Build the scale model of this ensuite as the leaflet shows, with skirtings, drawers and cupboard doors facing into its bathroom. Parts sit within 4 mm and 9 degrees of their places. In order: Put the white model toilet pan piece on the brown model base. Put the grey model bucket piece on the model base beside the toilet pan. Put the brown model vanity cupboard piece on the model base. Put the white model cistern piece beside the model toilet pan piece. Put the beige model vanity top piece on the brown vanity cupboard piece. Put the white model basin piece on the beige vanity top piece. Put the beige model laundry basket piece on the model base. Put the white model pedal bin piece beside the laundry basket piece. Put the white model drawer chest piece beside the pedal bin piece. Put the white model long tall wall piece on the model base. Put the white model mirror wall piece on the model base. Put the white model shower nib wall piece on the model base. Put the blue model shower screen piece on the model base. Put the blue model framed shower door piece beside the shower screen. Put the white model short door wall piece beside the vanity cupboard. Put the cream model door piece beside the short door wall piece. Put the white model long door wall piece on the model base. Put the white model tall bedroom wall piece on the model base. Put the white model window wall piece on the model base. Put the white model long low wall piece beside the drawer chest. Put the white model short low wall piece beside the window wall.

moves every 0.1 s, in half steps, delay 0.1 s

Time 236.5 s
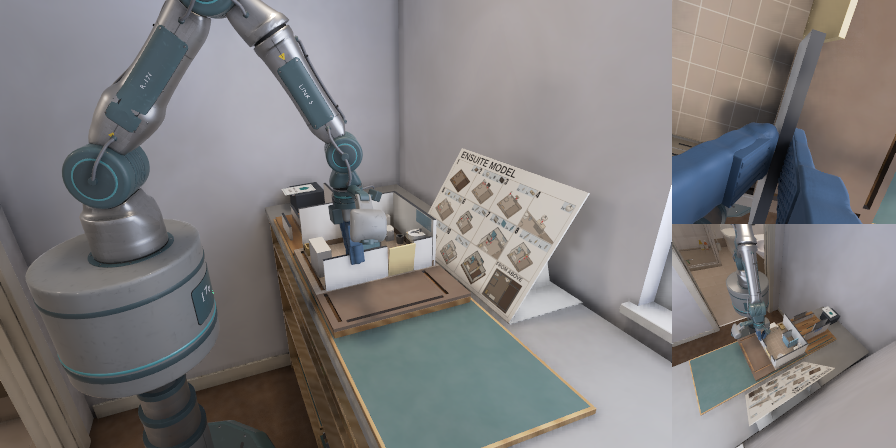C524 R505614457507600500531498405007e448471453

R498498499500500500507
hold
hold
hold
hold
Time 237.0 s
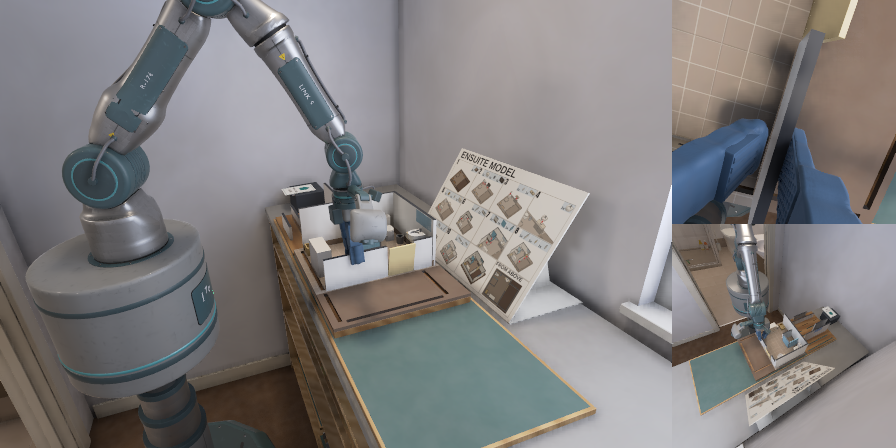C524 R505614457506600500531498405014e448471453

R499496497
R499496496
hold
hold
R498498499
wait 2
R498486499
R497470501
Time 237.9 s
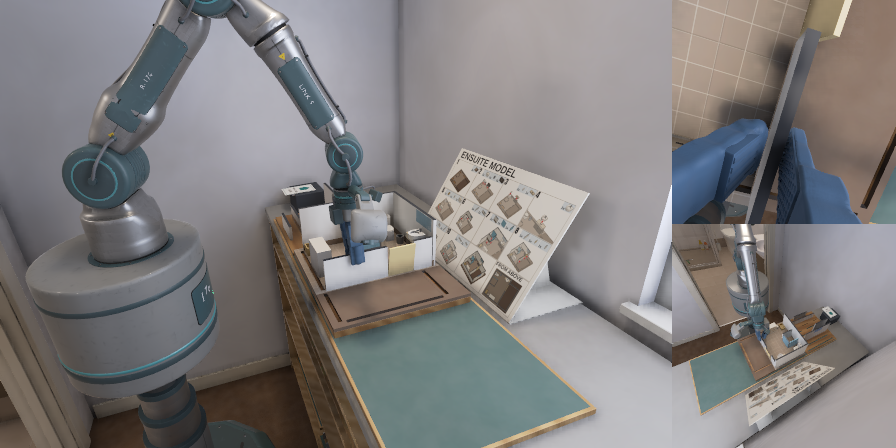C524 R506614456506600500531498405014e448471452

R497448501
R499436502500500500506
R512438502
R527452507499500502500
R557476512501500504500
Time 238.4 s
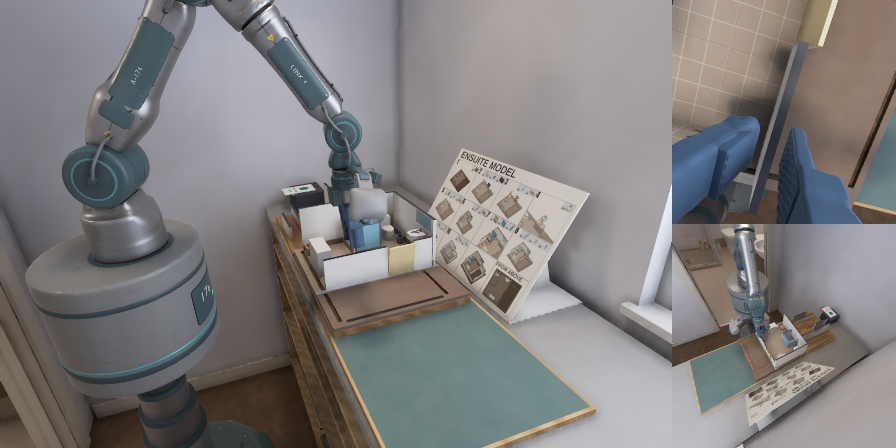C524 R506602456507600500531498405020e440465452

R580498518500502506500
R596520521500502506500
R594528522500500506500
R572528517
R545522510499500502500
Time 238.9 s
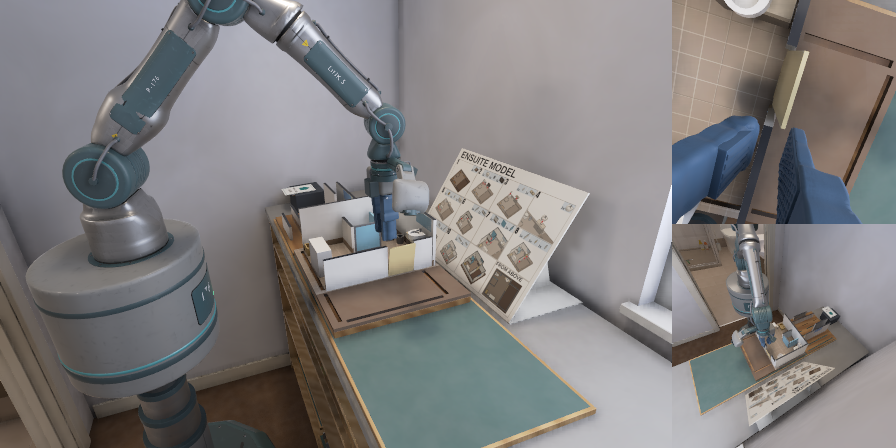C524 R526602460501600499531499405020e453476454

R519510506
hold
hold
hold
R498516499501500498500
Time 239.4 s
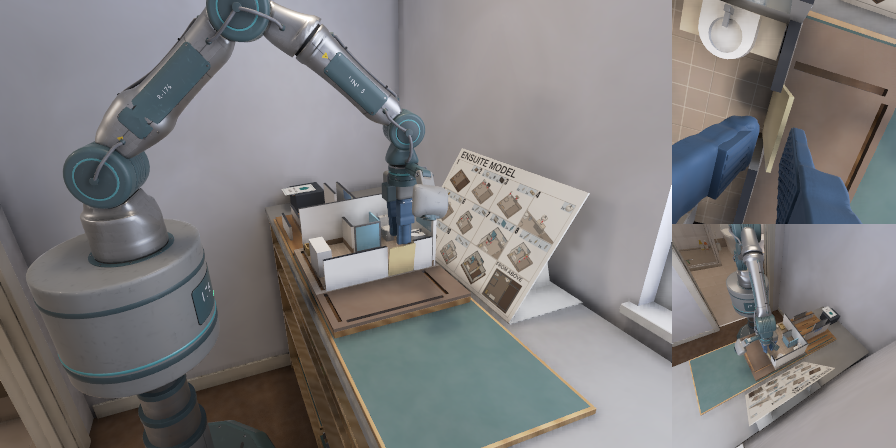C524 R533605462500600499531499405020e458481455

R498532499
R496542505501500498500
R496538511
R493526517
R493512517
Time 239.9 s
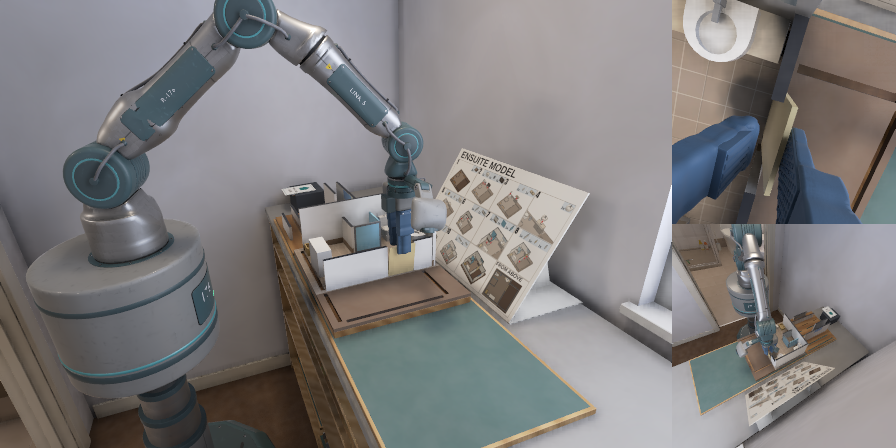C524 R533613463501600500531499405020e461485456

R492502512
hold
hold
R500498500500500500480
hold
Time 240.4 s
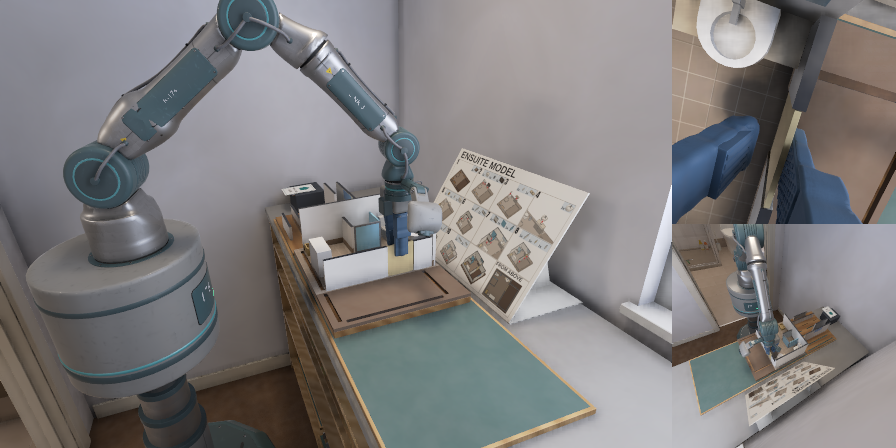C524 R531615466501600499531499405020e462485458

R498498499
hold
hold
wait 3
R498496499500500500510
R498496499500500500503
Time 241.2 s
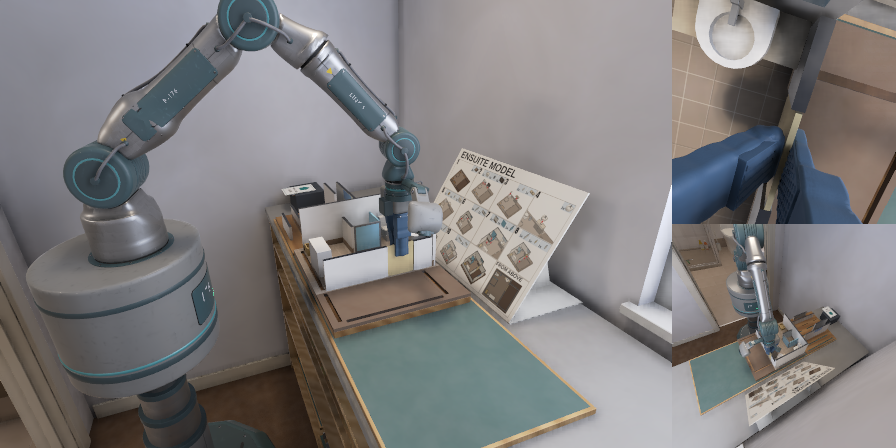C524 R532615465501600499531499405003e462486458

hold
R499498497
hold
R499498496
hold
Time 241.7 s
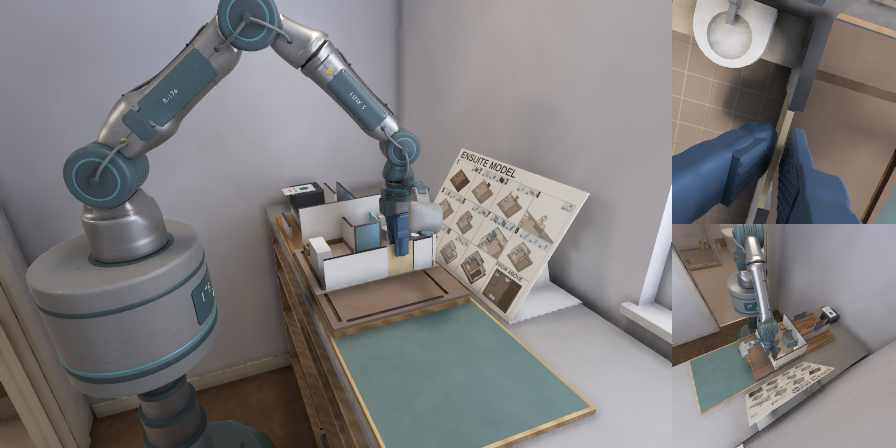C524 R532615465501600499531499405008e462486457

hold
hold
hold
hold
hold
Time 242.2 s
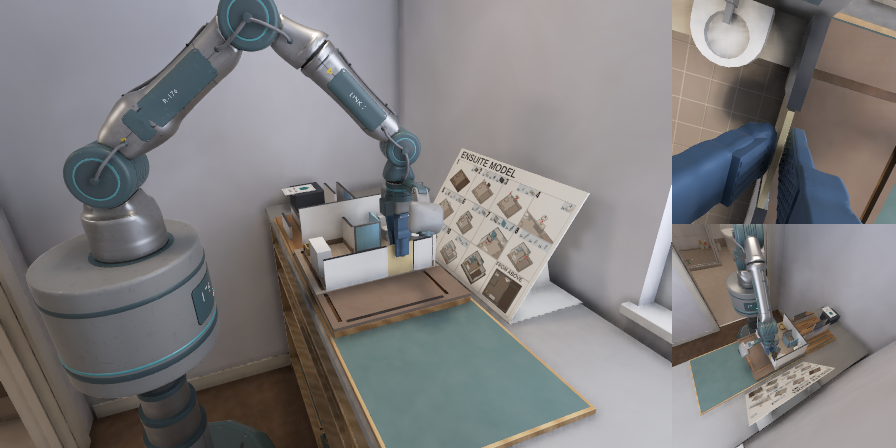C524 R532615465501600499531499405008e462486457

hold
hold
hold
hold
hold
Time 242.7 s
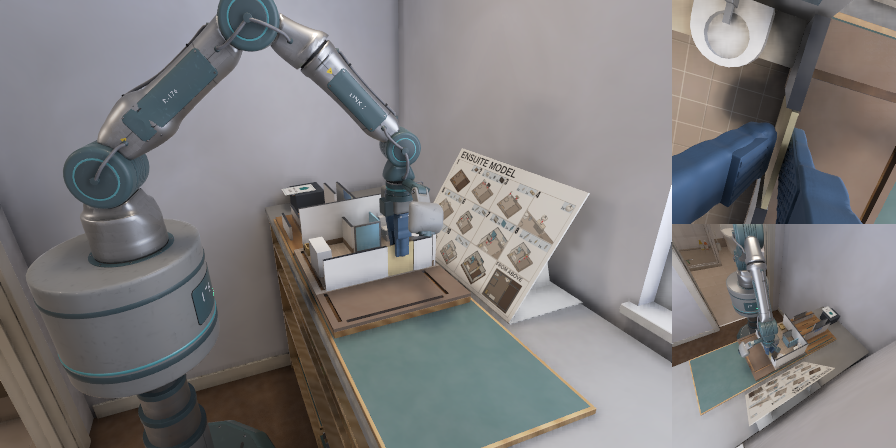C524 R532615465501600499531499405008e462486457

hold
hold
hold
hold
R498484499
R498468499
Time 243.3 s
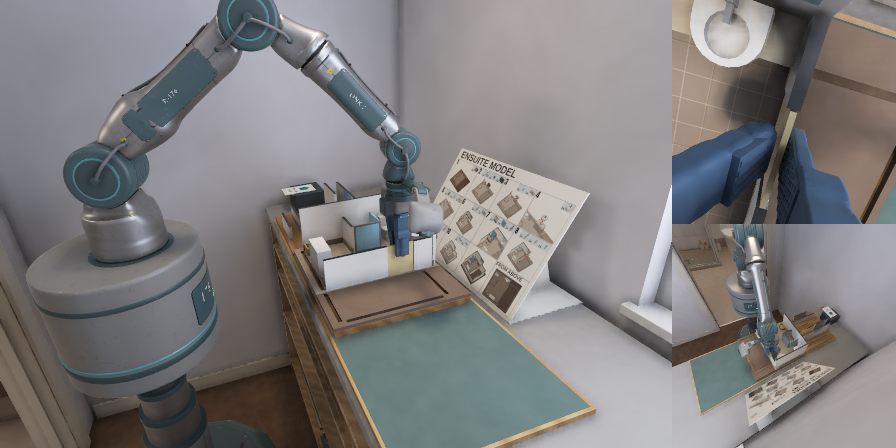C524 R532615465501600499531499405008e462486457

R498446499
R497430501500500500516
R497416503500498500500
R495412509502496501500
R486424529502488501500
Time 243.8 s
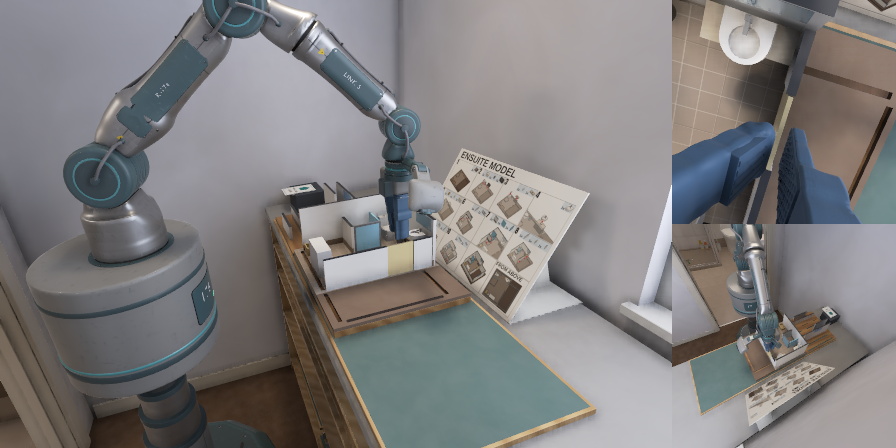C524 R532602465501600499531499405016e456479457

R477442556500476500500
R463468589499464502500
R455484611499454502500
R449500622499450502500
R449508624500448500500
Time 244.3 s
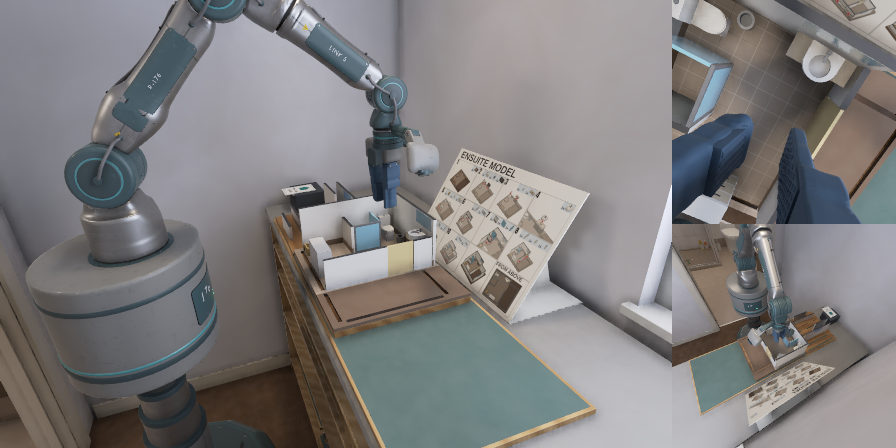C524 R525589482501600500553499415024e448472464

R450512623500450500500
R449514621501450501500
R449514622501450501500
R449514622503448500500
R449514622503448501500
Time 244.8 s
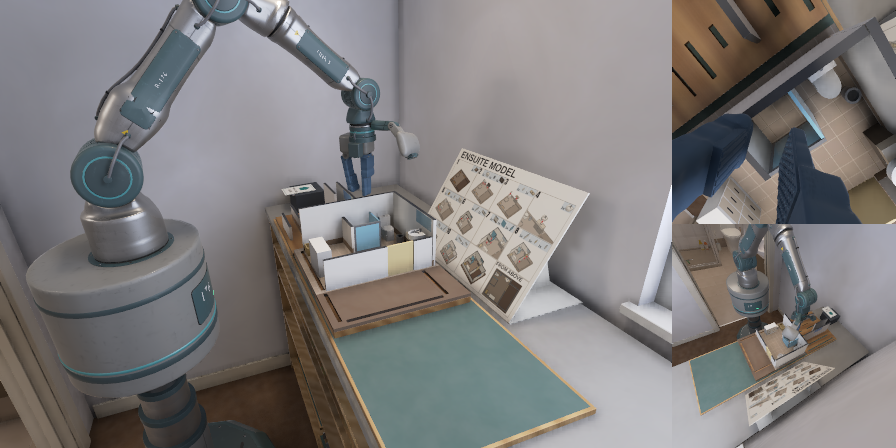C524 R513593513501600499585499447024e443473479

R449514622503450501500
R451514622503450501500
R452514620502448499500
R450514620502448500500
R451516619502450500500
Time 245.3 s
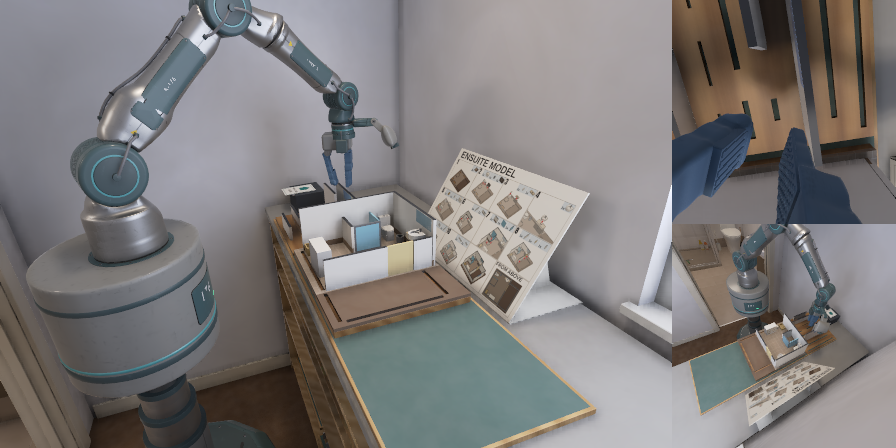C524 R500597545501600499600499490024e439479495

R454522612502454500500
R459526599502460500500
R470528568502470500500
R484526539502482500500
R494516515
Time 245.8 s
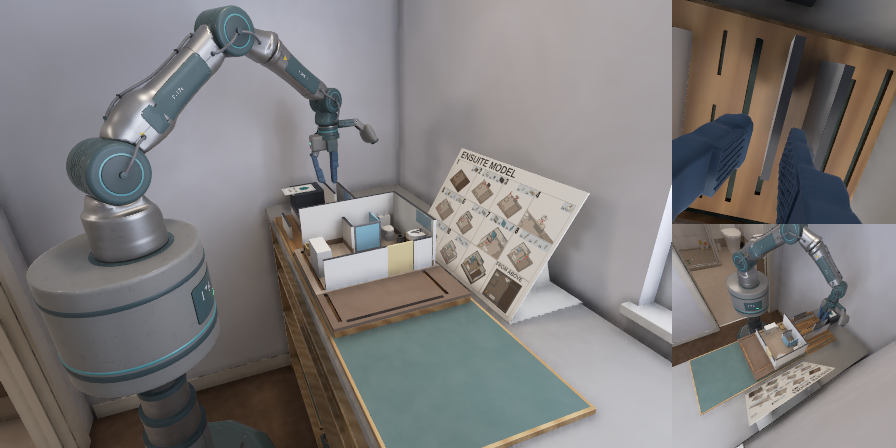C524 R490603572501600499596500528024e436489511

hold
hold
hold
R499498497
hold
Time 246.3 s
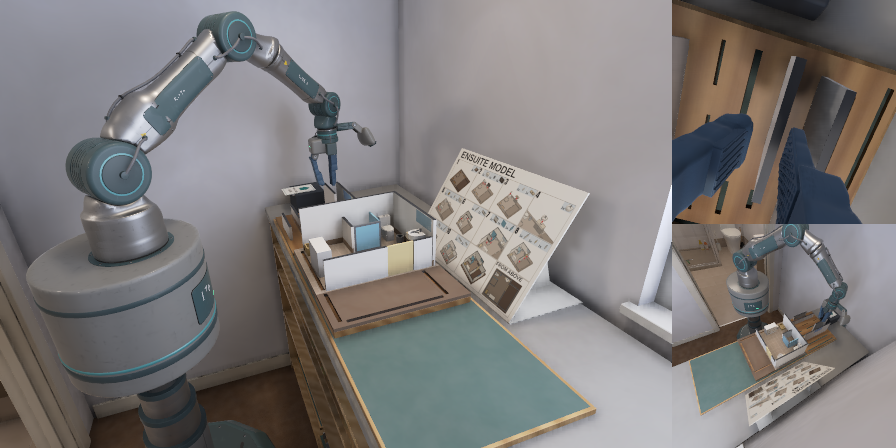C524 R489605574501600499595500531024e436491512

R499498496
hold
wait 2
R497510497
R497524497
R497534497
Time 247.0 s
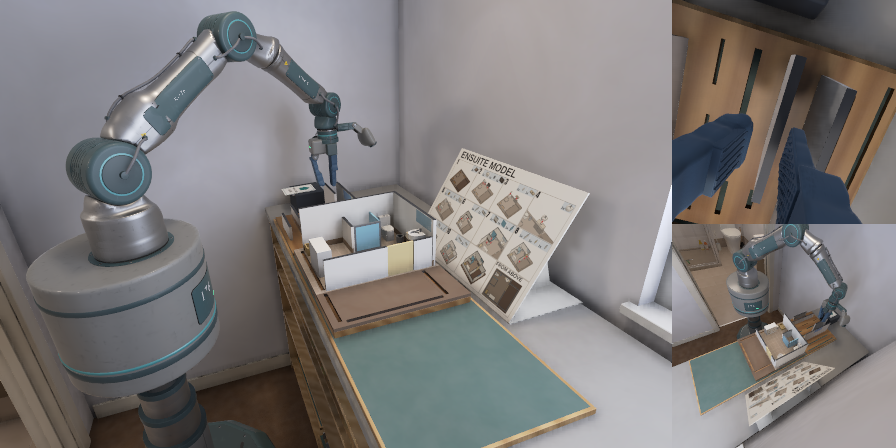C524 R489606574501600500595499531024e436491512

R498530499
R496526499
R495518496
R497508497
hold
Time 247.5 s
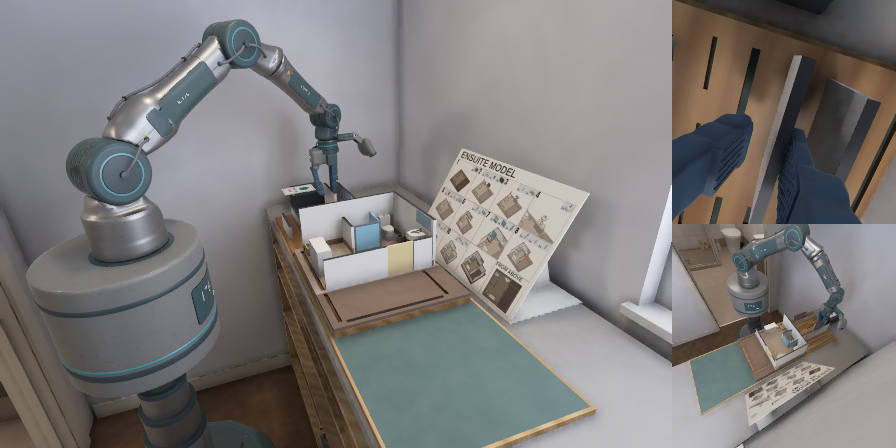C524 R489614574501600499595500531024e438495514

hold
R499496497500500500476
hold
hold
hold
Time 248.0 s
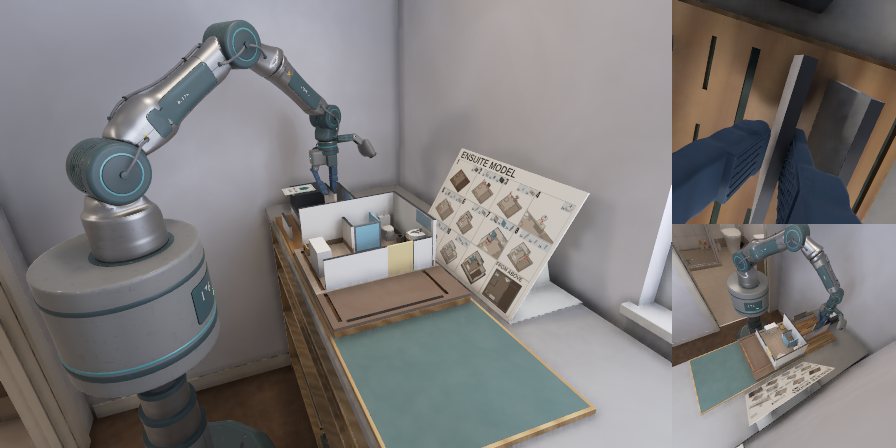C524 R489615574501600499595500531007e438495514

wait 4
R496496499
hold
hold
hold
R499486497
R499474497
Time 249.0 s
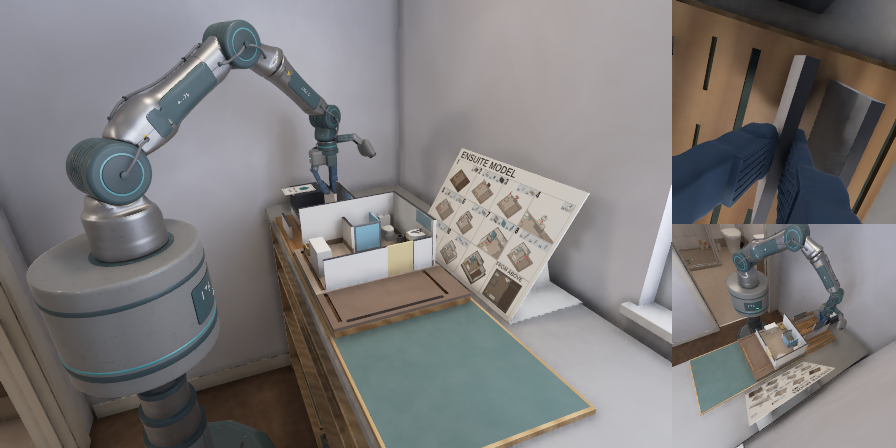C524 R489615574501600499595500531007e438495515

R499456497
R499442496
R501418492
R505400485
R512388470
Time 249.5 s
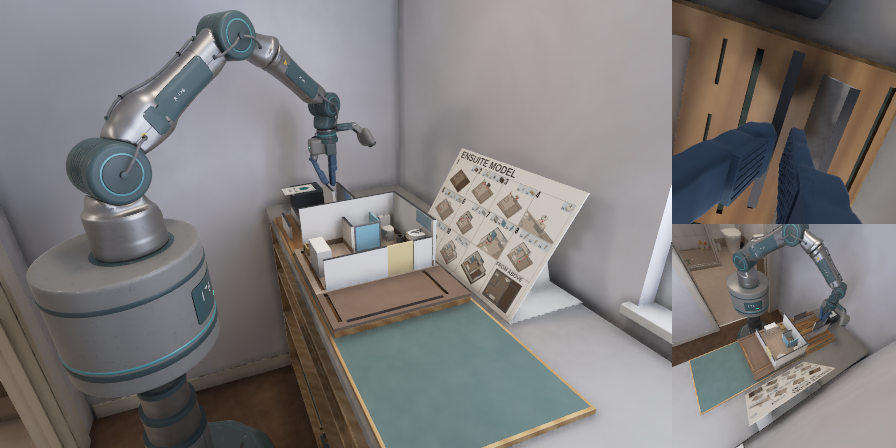C524 R489603573501600500595499531008e436489511

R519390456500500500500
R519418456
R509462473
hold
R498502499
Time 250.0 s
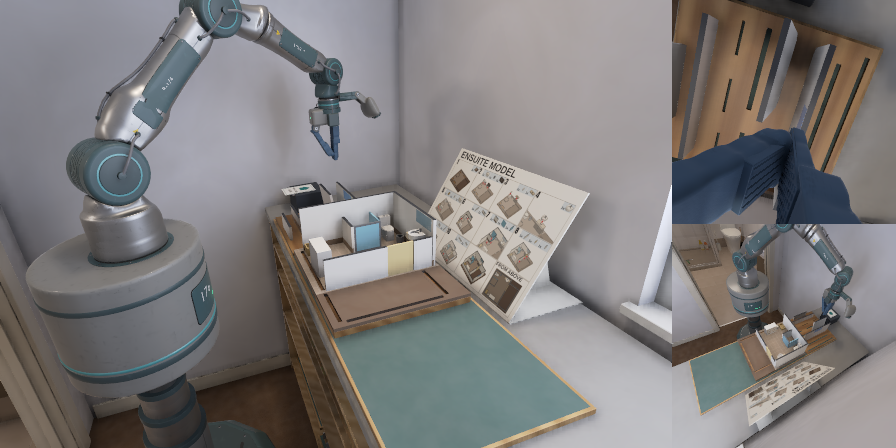C524 R493581565501600500595499531000e432478502

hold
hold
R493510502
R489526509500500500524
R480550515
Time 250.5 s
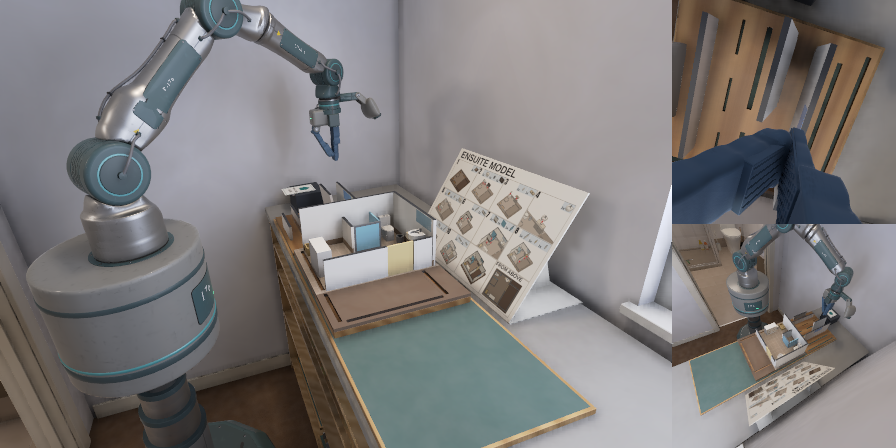C524 R492583566501600500595499531000e433479502

R477564520
R472574522
R474572523
R480558517
R487538508
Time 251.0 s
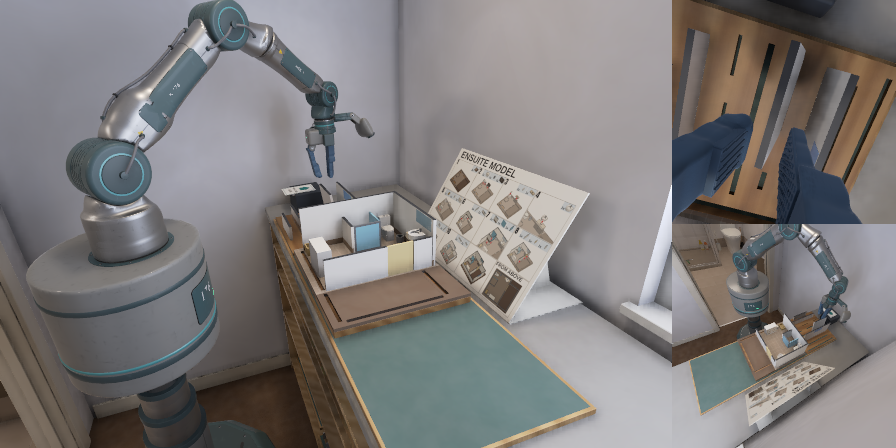C524 R487599571501600499595500531024e434486509

R493516502
R496504499
hold
hold
R500512500
R504526501
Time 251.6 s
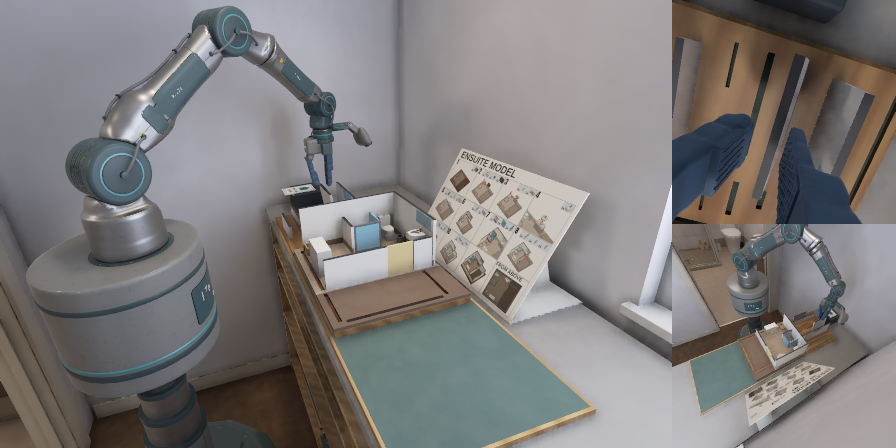C524 R486605573501600500595499531024e434488511

R504538501
R506538502
R508530501503502499500
R514516502
R510504501
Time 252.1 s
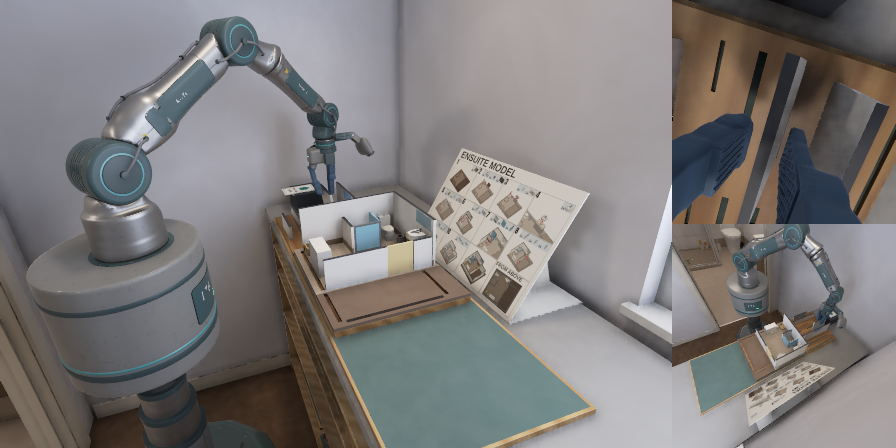C524 R487614574501600500595499531024e437494514

hold
hold
R497496497500500500476
hold
hold
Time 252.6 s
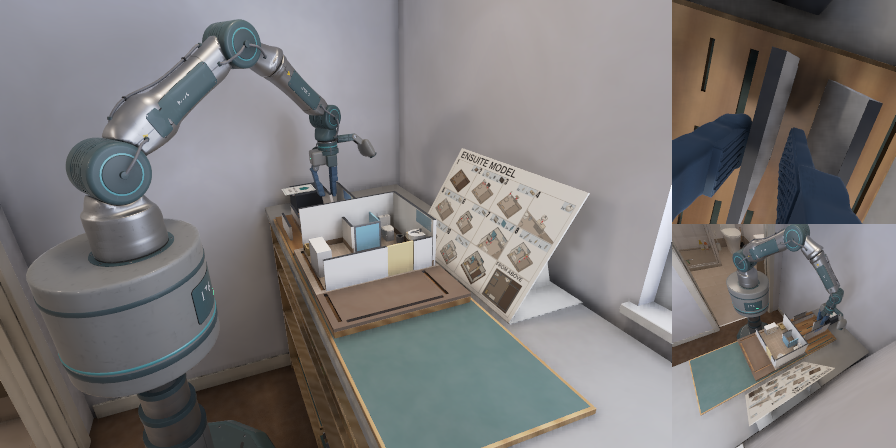C524 R489615574501600500595499530019e438495514

hold
hold
hold
R499486497
R498476499
R498460499
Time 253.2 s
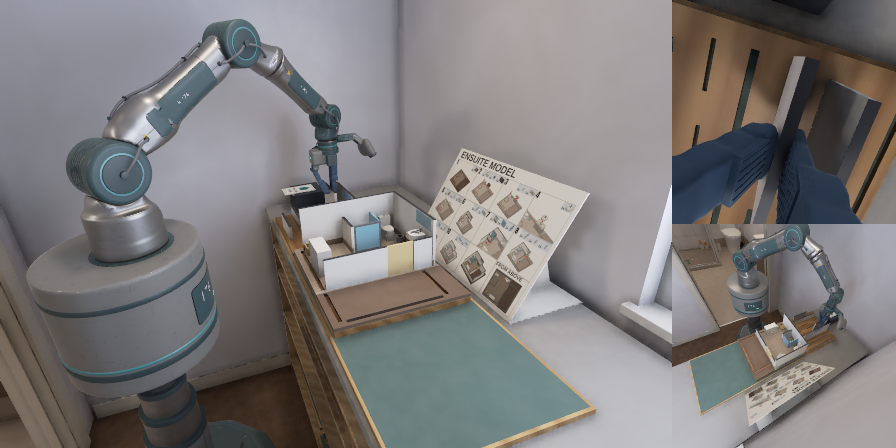C524 R489613574501600500595499530007e438495514

R498452499
R499452497
R499460497
R499476497
hold
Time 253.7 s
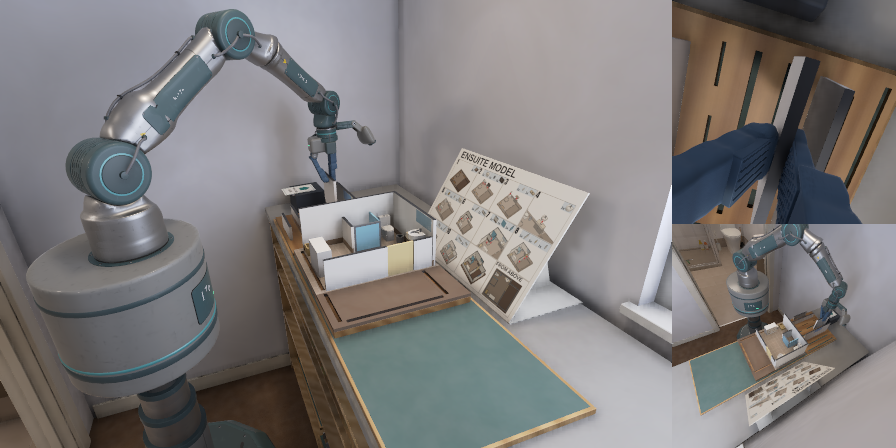C524 R489604574501600500595499530007e436490512

R499496497
hold
R499492497
R499478497
R499456496
R504426487
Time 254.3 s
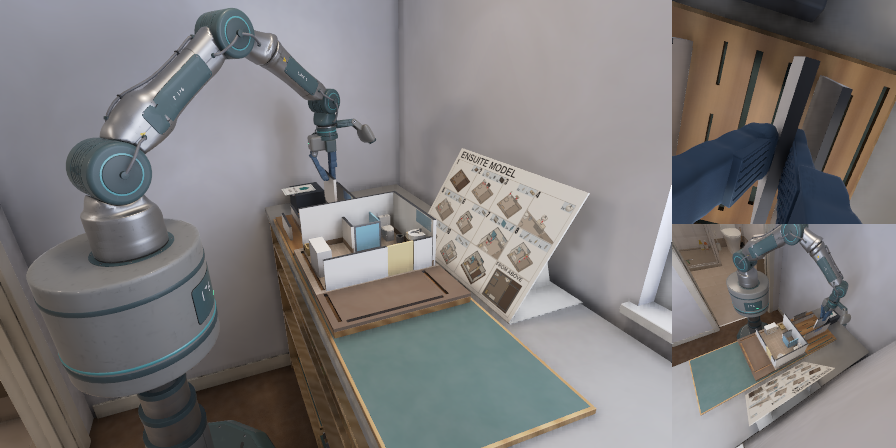C524 R489602574501600500595499530007e435489511

R508404473
R518398455
R528406438
R541424418
R549442400
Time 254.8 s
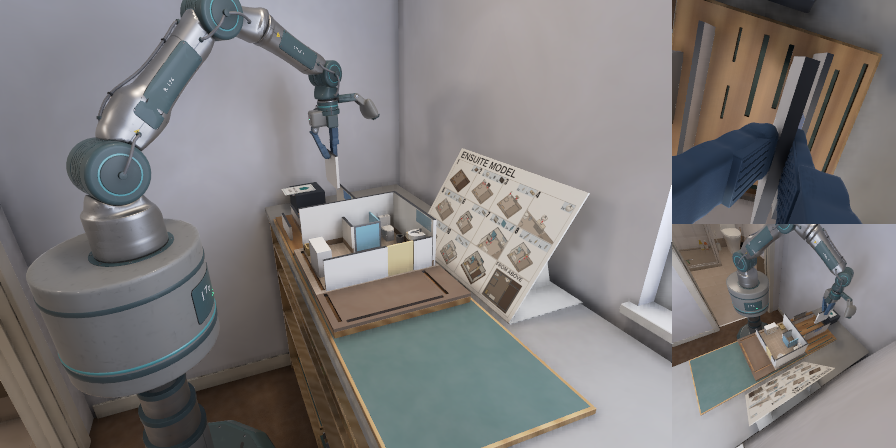C524 R494579564501600501595499530007e432476499

R555460387
R557472382
R560480378
R560480378498498499500
R560480378
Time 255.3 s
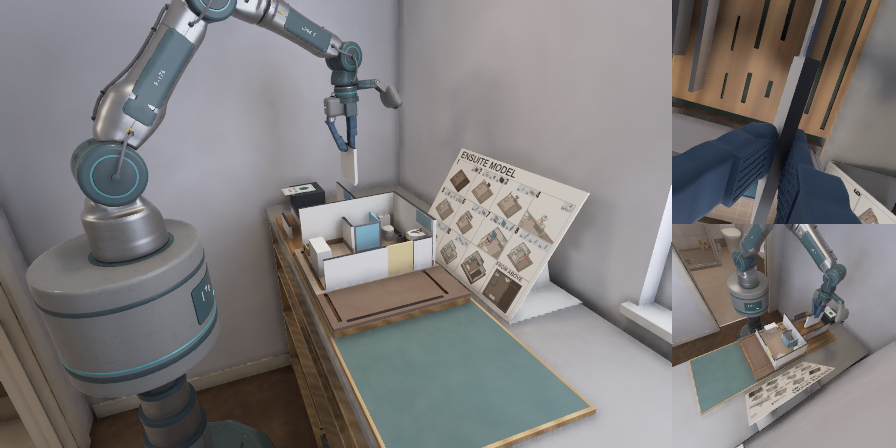C524 R507571538501600501595499530007e435470486

R559480378
R559482378
R559480378
R559480378501500498500
R559480378
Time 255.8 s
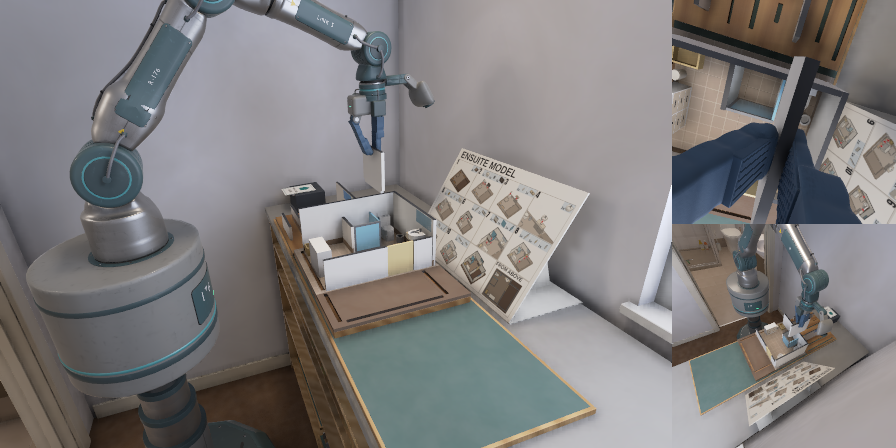C524 R523567508501600500595499531007e440469473

R559480378
R558484380
R558488382
R556496388
R550514399
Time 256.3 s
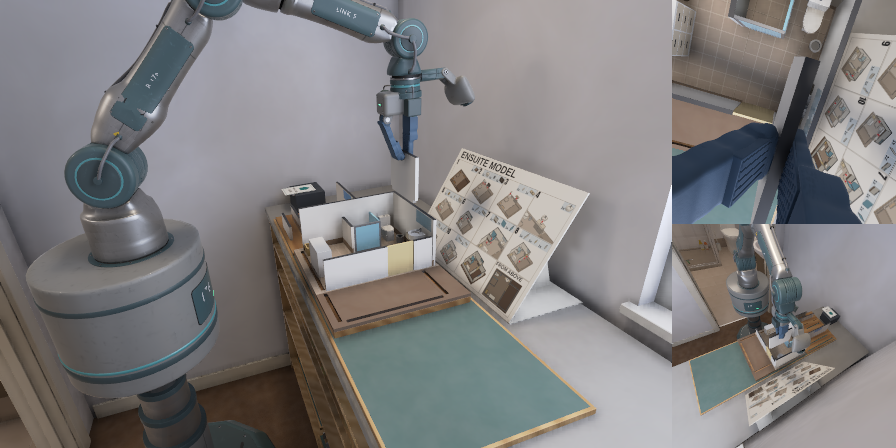C524 R538563477501600501595499531007e448472460

R542538411
R534566429
R526588446
R516608465
R509620480
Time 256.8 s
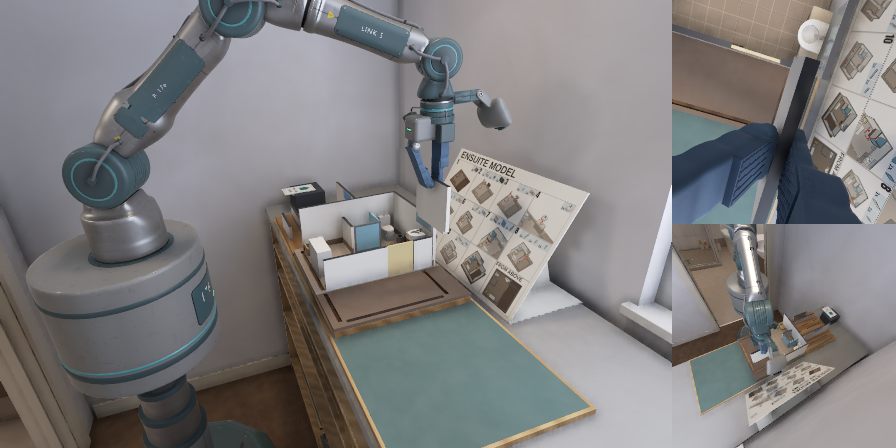C524 R549575456501600501595499531007e458481451

R503616492
R498602499
R497574501
R496550501
R497522501
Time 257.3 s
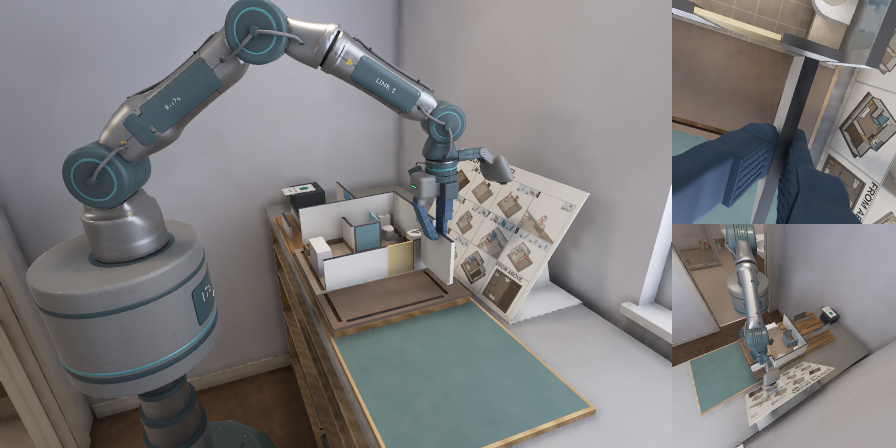C524 R551603453501600501595499531007e467492450

hold
hold
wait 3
R497498503
hold
hold
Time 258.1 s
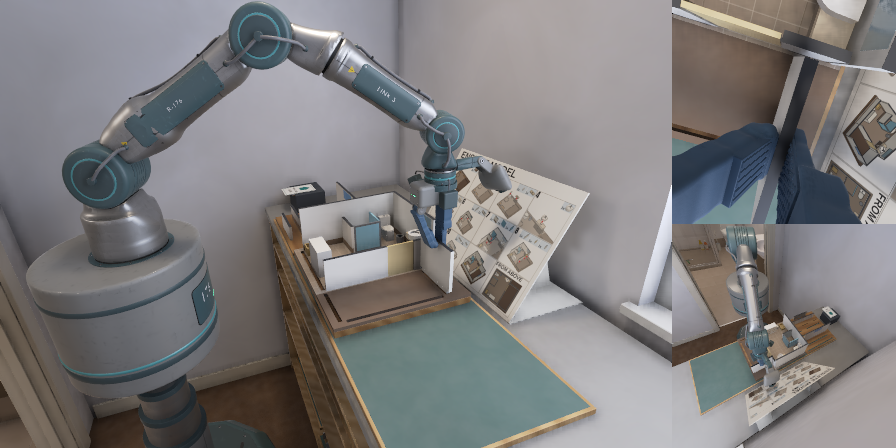C524 R551606453501600501595499531007e468493451

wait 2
R499498502
R499498504
R498498506498500499500
hold
R497498503
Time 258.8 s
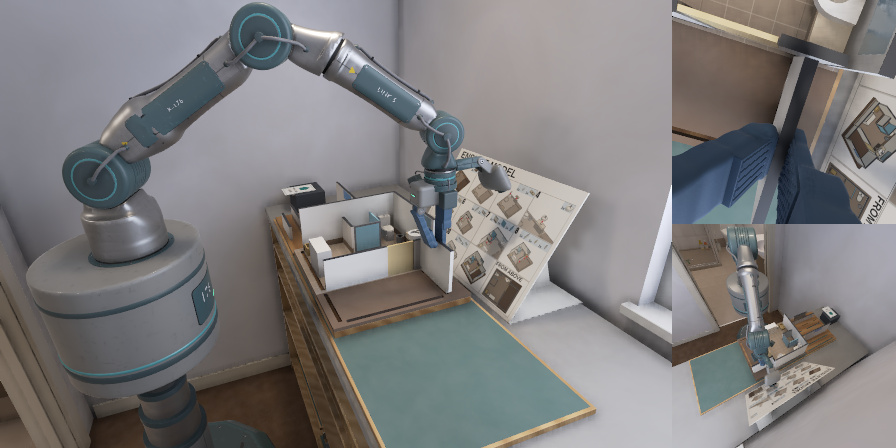C524 R551606454501600500595499531007e468493451

R497502501
R498504499
R498504499
R498504499
R497504501501500498500
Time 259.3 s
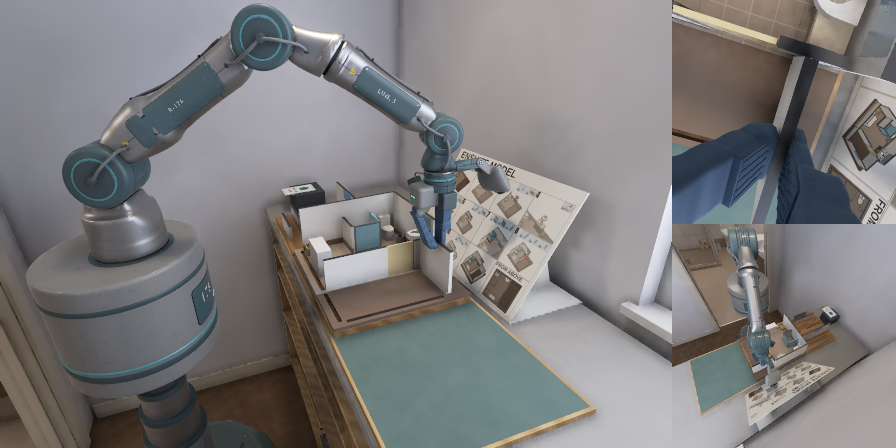C524 R551607454501600500595499531007e468494451

R497504501
R498502499
R498502499
hold
hold
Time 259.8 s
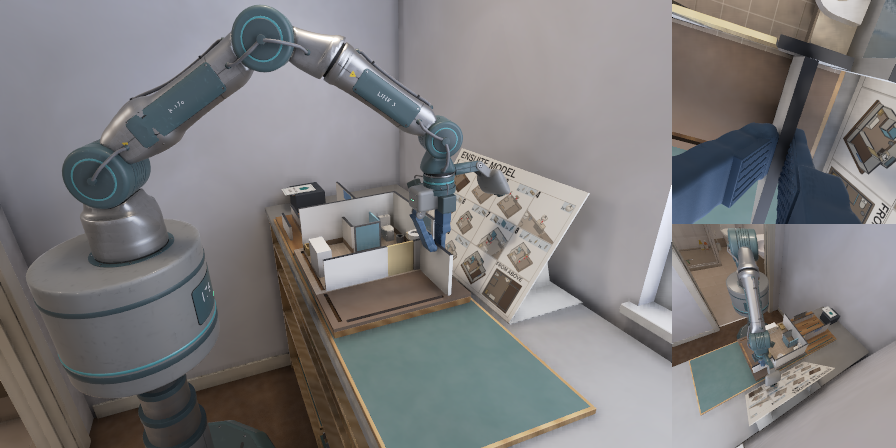C524 R551609454502600500595498531007e468494451

R497500501500500500510
R497500501500500500507
hold
hold
R498496499
R500496500
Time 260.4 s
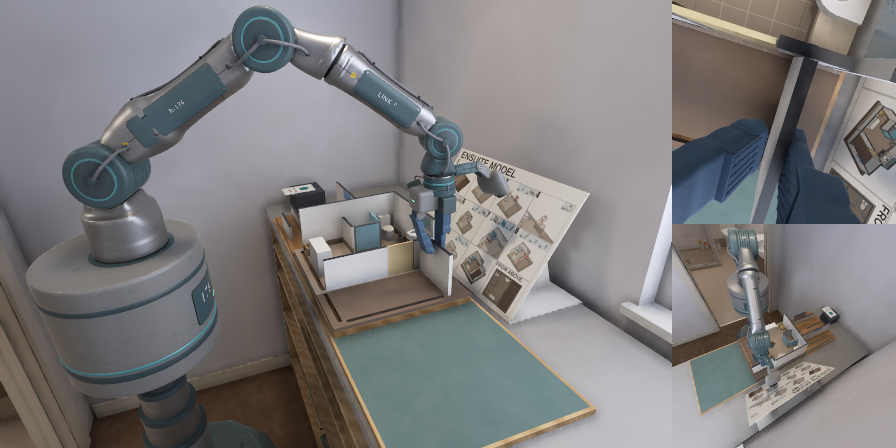C524 R551609454501600500595499531014e469495451

hold
R501498503
hold
hold
hold
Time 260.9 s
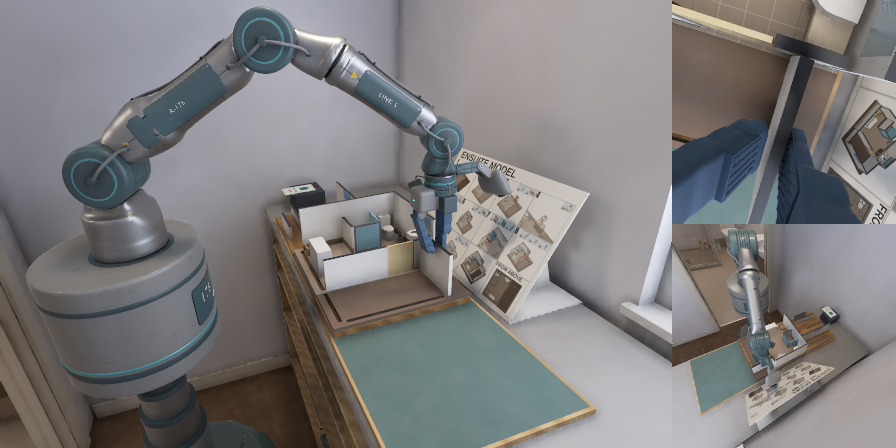C524 R551609455501600500595499531014e469495451

R498484499
R498470499
R498448499
R497436501498500499510
R494426511
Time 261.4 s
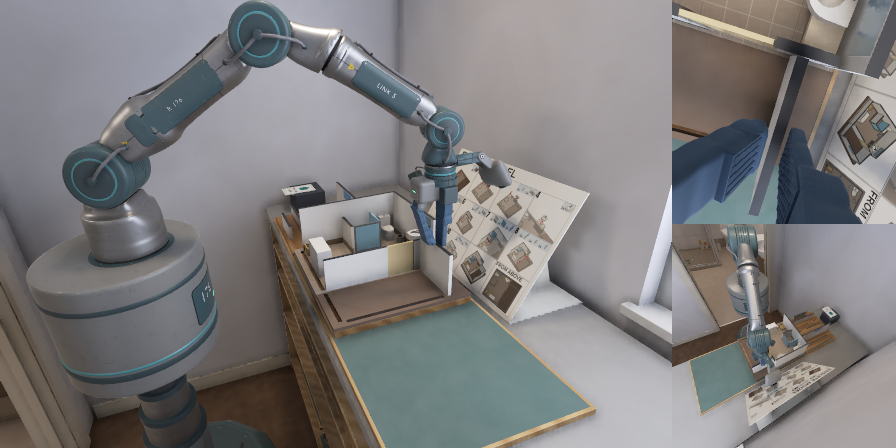C524 R551602454502600500595498531014e467492451

R488424523500500500500
R475436551
R463454576
R455476601
R449492612
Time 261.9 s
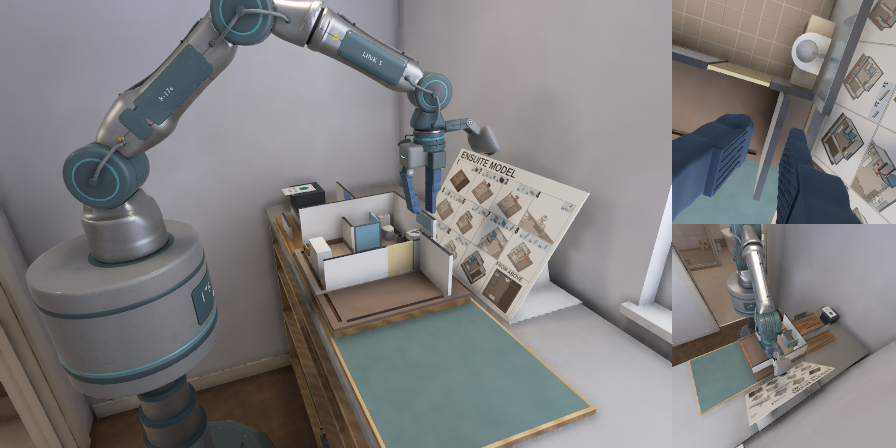C524 R546588466502600500595498531024e460483456

R447506618
R447510617
R446512615
R446512615
R446512615
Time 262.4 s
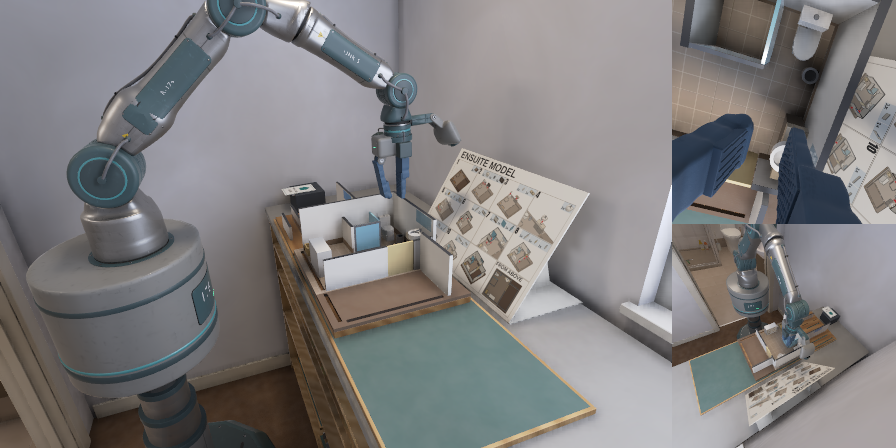C524 R533590496502600499595498531024e453479470

R448512616499500502500
R448514616
R448514616
R446512615
R446512615
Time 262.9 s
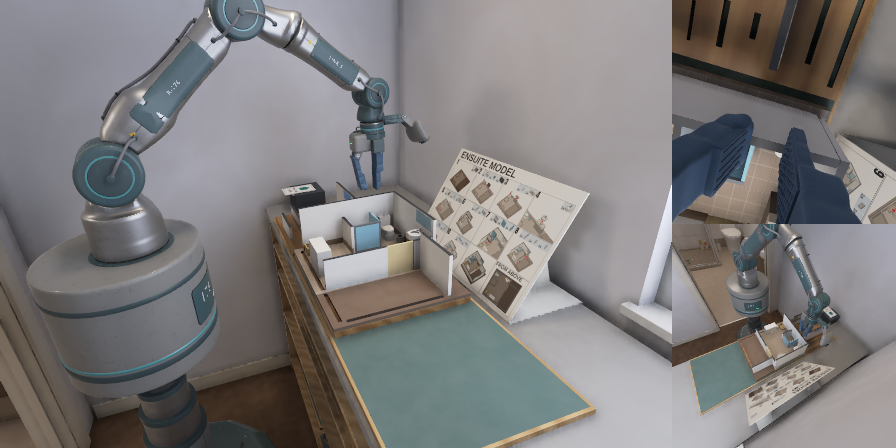C524 R520594526501600498595499531024e449481485

R446514613
R449520612
R455528601
R459534588
R471534558
